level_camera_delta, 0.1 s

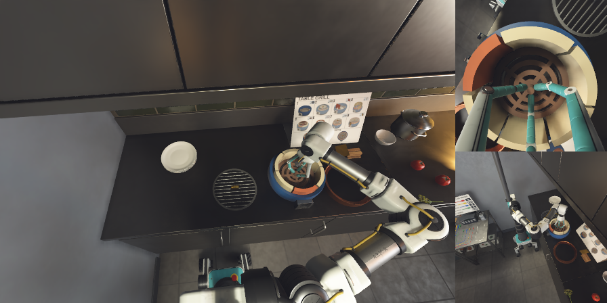R 336 849 442, -1 100 -2, -22 1 98, 17, tips 0 -16 198, 13 7 198, -13 7 199. Base. Head -6 56. Camera 1853, 0 83 55, 100 1 0

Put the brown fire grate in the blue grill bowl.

R508446500500500500514t500491501i508505500m492505500 B500500500 E500500
